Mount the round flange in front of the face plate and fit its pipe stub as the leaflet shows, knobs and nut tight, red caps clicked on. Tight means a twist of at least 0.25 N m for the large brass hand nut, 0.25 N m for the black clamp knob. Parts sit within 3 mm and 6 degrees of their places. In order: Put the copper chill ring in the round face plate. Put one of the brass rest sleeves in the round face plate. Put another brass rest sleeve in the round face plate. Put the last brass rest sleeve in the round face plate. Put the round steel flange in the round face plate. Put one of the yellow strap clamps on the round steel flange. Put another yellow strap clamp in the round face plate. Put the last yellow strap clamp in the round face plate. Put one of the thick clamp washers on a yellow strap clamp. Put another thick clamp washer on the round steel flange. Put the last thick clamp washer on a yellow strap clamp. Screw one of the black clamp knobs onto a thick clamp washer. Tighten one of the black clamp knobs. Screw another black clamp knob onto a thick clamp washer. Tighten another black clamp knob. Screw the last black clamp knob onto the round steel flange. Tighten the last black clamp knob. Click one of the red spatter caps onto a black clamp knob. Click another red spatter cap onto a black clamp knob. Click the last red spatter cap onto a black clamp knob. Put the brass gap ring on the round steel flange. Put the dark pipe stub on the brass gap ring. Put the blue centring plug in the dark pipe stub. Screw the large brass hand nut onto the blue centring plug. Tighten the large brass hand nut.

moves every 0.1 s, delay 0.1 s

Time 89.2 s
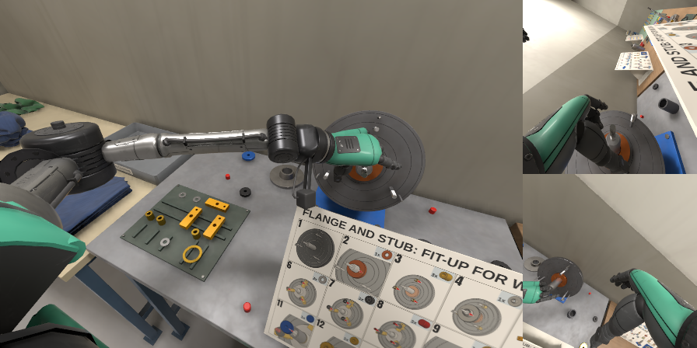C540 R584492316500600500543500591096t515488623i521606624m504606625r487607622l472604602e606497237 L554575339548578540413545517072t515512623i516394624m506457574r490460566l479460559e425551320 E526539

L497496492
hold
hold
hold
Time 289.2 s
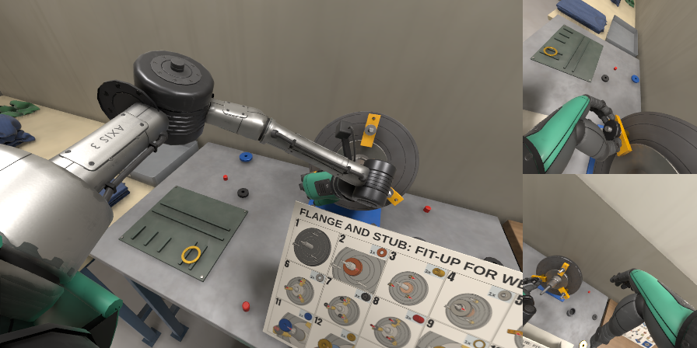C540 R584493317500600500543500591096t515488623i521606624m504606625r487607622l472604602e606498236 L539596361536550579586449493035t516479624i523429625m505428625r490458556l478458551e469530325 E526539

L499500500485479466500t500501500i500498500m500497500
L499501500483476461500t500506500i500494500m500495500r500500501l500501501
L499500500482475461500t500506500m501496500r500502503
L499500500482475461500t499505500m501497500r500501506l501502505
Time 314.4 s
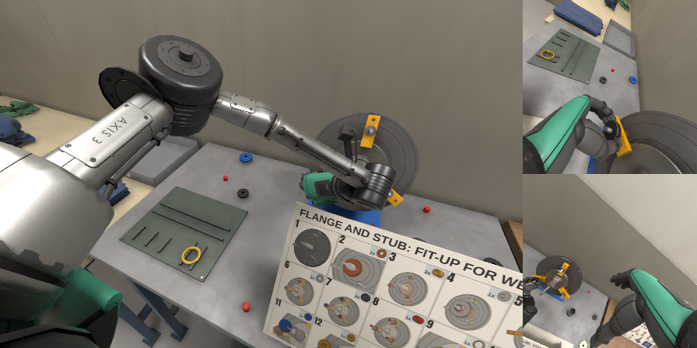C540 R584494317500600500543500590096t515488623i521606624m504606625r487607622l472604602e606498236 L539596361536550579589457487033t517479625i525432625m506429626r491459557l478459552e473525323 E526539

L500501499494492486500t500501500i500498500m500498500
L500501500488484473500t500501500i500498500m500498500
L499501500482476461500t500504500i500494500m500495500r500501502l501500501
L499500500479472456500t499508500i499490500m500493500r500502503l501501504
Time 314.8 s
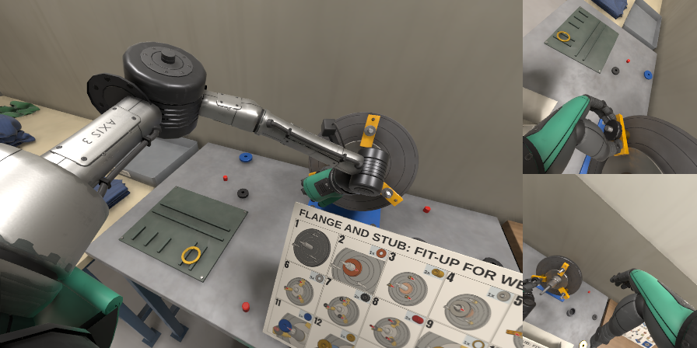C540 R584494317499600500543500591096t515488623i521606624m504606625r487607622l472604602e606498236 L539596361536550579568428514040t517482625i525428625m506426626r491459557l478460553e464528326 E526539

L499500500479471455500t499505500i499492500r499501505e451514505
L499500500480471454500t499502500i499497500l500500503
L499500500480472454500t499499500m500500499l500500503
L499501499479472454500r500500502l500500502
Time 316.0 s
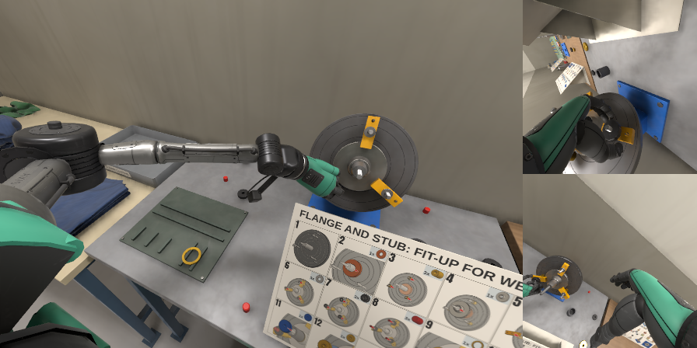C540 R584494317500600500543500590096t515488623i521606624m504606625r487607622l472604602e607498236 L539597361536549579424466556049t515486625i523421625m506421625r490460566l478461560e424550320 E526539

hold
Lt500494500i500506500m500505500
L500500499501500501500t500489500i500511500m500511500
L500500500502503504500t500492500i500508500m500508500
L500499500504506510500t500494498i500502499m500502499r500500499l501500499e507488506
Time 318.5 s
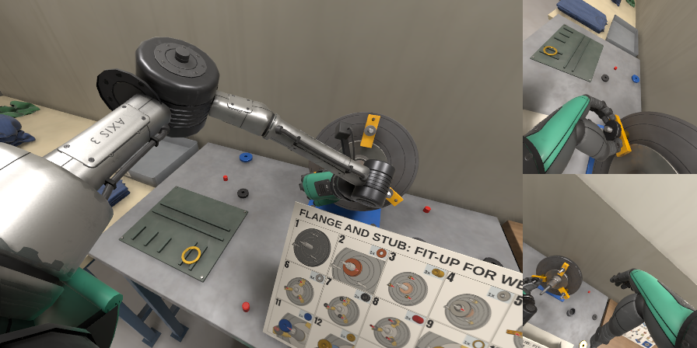C540 R584494317500600500543500591096t515488623i521606624m504606625r487607622l472604602e606498236 L539596361536550579587451491035t517479624i524430625m507428625r490459557l478459551e472526323 E526539

L499501500483476462500t500501500i500497500m500497500
L499500500479472456500t499506500i500493500m500494500r499501504l500500502
L499499501479471454500t499506500l500501503e450515505
L499500500479471454500t499504500
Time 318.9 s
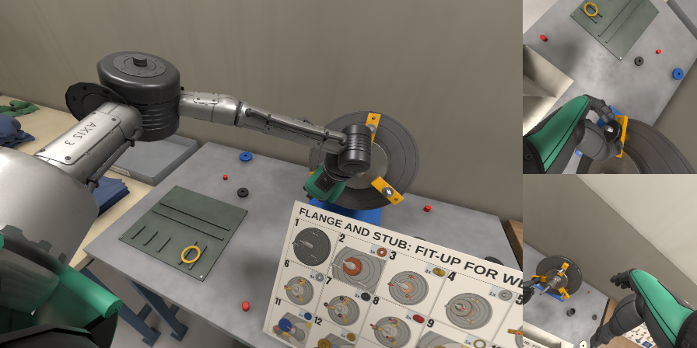C540 R584494317500600500543500591096t515488623i521606624m504606625r487607622l472604602e606498236 L539597361536550579537415537047t516485624i524423625m507422625r490460560l478459553e455532327 E526539

L499500500480472454500i500498500r500500505l501502505
L499503499480472454500t499499500
L500500500480472453500l500501504e452523491
L500500500479472453500r500500502l500500502
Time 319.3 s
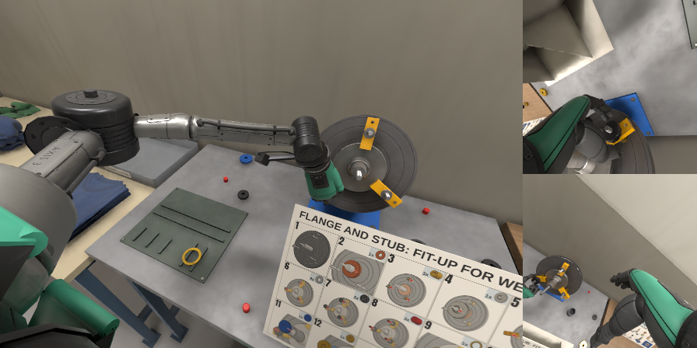C540 R584494317500600500543500590096t515488623i521606624m504606625r487607622l472604602e607498236 L539597362535549580461430560049t515485624i524421625m507421625r490460565l479461558e435541325 E526539

L499501499480474457500
L500498499488483472500
L500499498496494488500
hold
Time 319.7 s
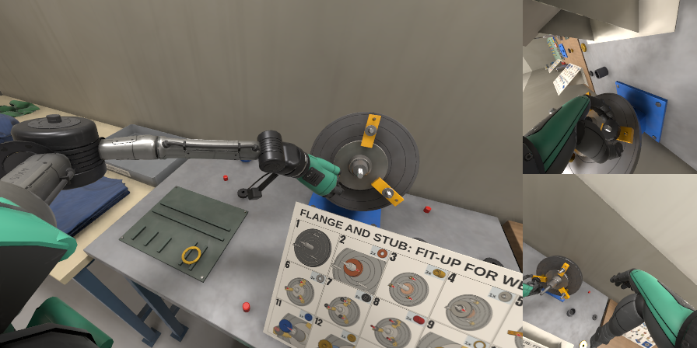C540 R584493317500600500542500591096t515488623i521606624m504606625r487607622l472604602e607498236 L539597361536550579424465556049t515485624i524421625m507421625r490460566l479461559e425548321 E526539

hold
hold
hold
L499500500500500501500t500494500i500505500m500506500
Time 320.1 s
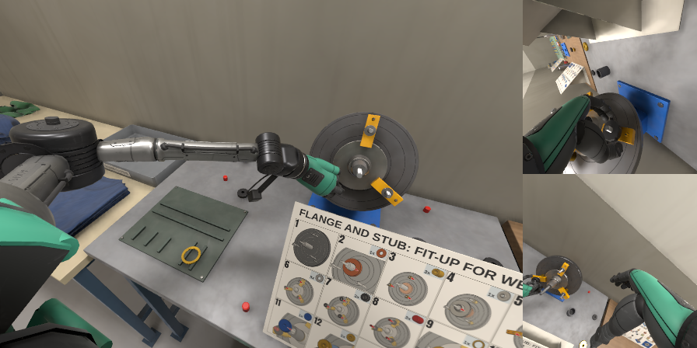C540 R584494317500600500543500590096t515488623i521606624m504606625r487607622l472604602e606498236 L539597361536549579424466556049t515485624i524421625m507421625r490460566l479461559e424548320 E526539

L500500500501501502500t500489500i500511500m500511500
L500500500503504507500t500498500i500502500m500502500
L500500500506509514500t501493499i500502500m500503499r500500499l500500499
L500499501512517527500t501485496i499505498m499506497r500500497l500500498
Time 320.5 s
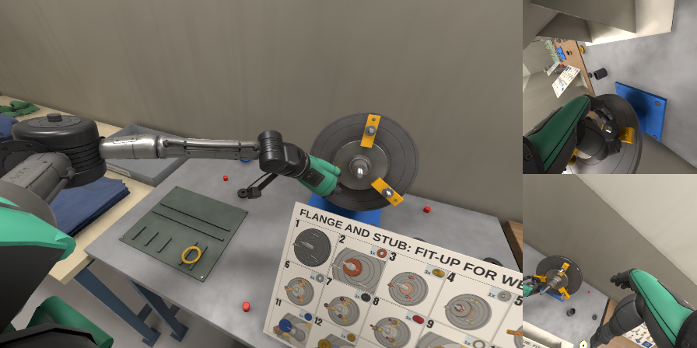C540 R584493317500600500543500590096t515488623i521606624m504606625r487607622l472604602e606498236 L539597361536549579432456558037t515479624i524427625m507427625r490460566l479461559e426546322 E526539

L500499501517524538500t502474493i499513497m499513496l501500497
L501499500520528544500r500500497
L502499499520529546500m500513496r500500497l501499497
L502499499520529547500t499477493r500500497e553475506
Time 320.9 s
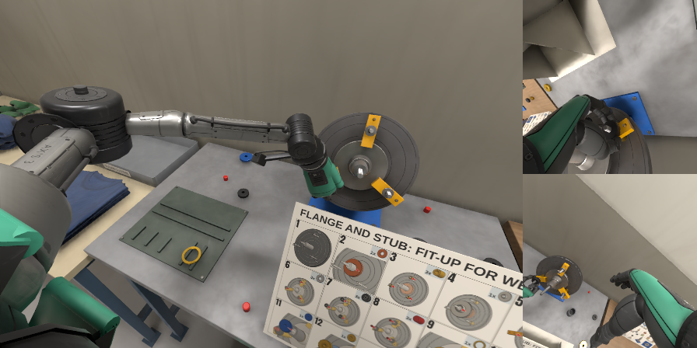C540 R584493317500600500543500590096t515488623i521606624m504606625r487607622l472604602e607498236 L539596362537549579493416555031t518476624i524432624m505429625r490460562l479461556e442537326 E526539

L502500499520528547500r500500497l500500498
L501500499521528546500r500499497l500500498
L501501499520529546500e551482493
L501501499520529547500
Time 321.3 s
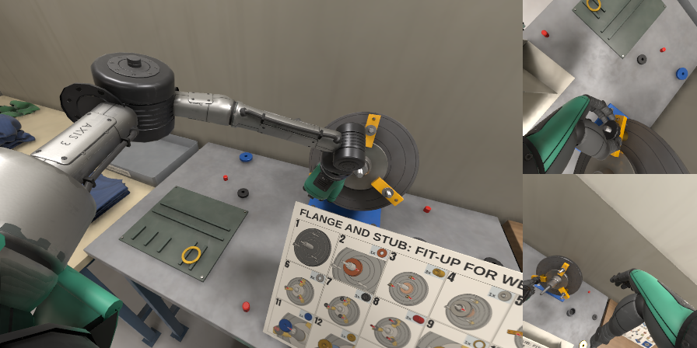C540 R584494317500600500543500590096t515488623i521606624m504606625r487607622l472604602e607498236 L539596362537549579564425516030t518476624i524432624m506429625r490459558l479460553e462528326 E526539

L502501499519526544500t496476492r500499498l500499498
L501502498512516528500
L500502499505506511500
Lt496477493r499499499l500499499
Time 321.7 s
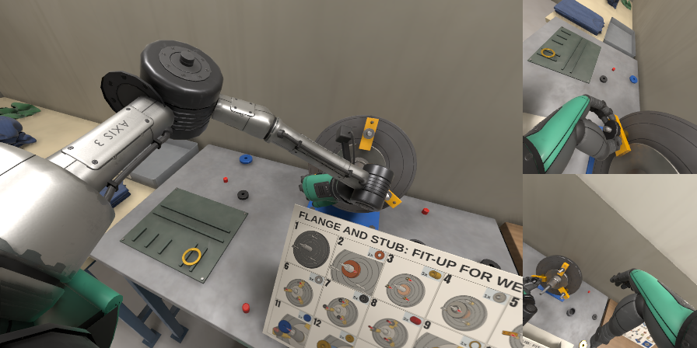C540 R584495317499600500543500590096t515488623i521606624m504606625r487607622l472604602e607499236 L540597362536549579589458486030t517476624i524432624m506429625r490459556l478459551e474526323 E526539

hold
L500503498499500500500t497482495i499506499m500509497r500499500
L500503498t499494499i500502500m500503499r501500500
L500503498498499498500t501500500i500499500m500499500l500501501
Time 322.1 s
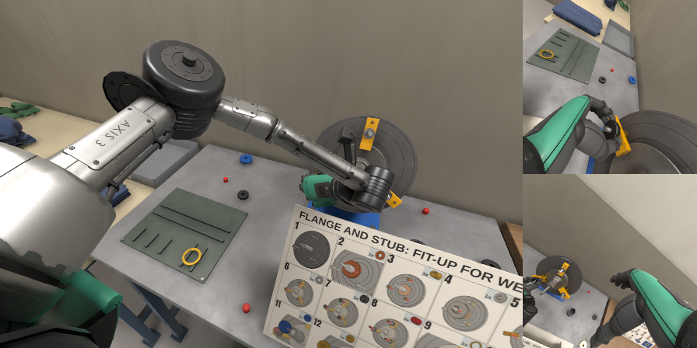C540 R584495317500600500543500590096t515488623i521606624m504606625r487607622l472604602e607499236 L540597362536549579590458486031t517476624i524432625m506429625r490458556l478458551e474526323 E526539

L499503499496496493500t500501500i500499500m500499500r500501500
L500502499493492485500t500501500i500498500m500498500
L499502499488483472500t499501500i500498500m500497500
L499501500483476461500t499505500i500494500m500494500r500500502l501500501
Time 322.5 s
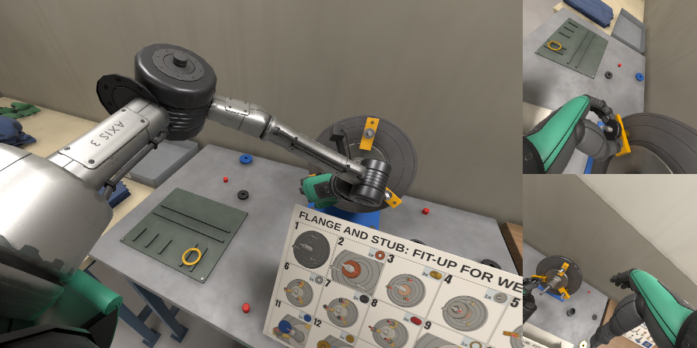C540 R584495317499600500543500591096t515488623i521606624m504606625r487607622l472604602e607499236 L540598362536549579579438502037t517480624i525429625m506426625r490459556l478459551e468528325 E526539

L498501501481472455500t498507500i499492500r500501504
L498500501480472454500t498506500l501501505e450514505
L499500500480472453500t499502500r500501506l500501504
L500500499480473453500
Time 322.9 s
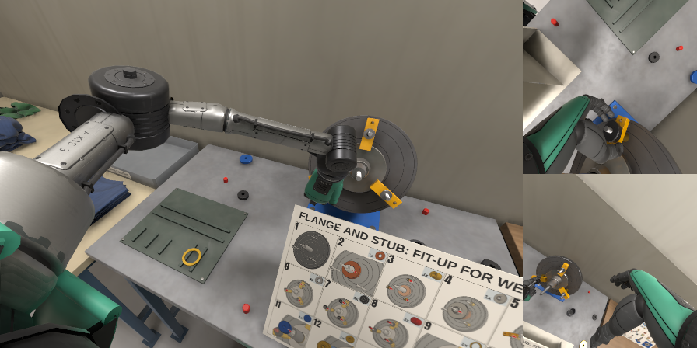C540 R584496317500600500542500591096t515488623i521606624m504606625r487607622l472604602e607499236 L539599362536548580517412545050t515486624i524421625m506422625r491460561l479460556e449535327 E526539

L500501499480473453500i500500501m501500500r500500504l500500502
L500500500480473453500
L499500499480473452500r499500502l500500502
L499500499480473453500
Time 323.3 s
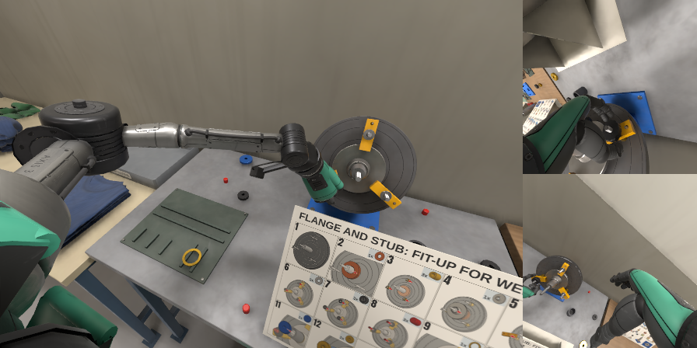C540 R584496317499600500543500591096t515488623i521606624m504606625r487607622l472604602e607499236 L539599362536547581443442559049t515486624i524421626m507422625r490460565l478460558e430547323 E526539

L500500499482476456500r500500501l500500501
L501500499484478459500e476543477
L500501498488484469500l501500501
L499501498494492484500e492521488
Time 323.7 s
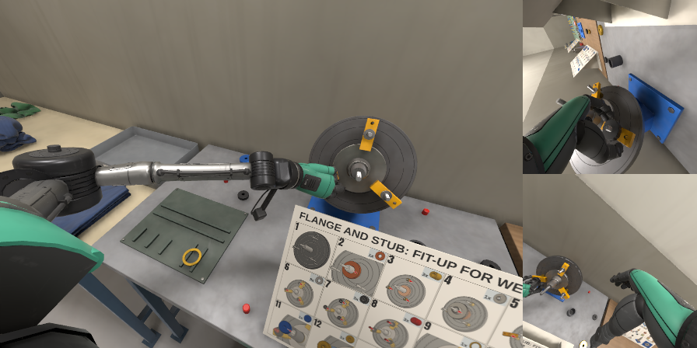C540 R584495317500600500543500590096t515488623i521606624m504606625r487607622l472604602e607499236 L539599361536546581409497542049t515486624i524421626m507422625r490460566l478460559e420562314 E526539

Ll500501501
L501499500
hold
hold
L500500500500500501500t500497500i500504500m500503500
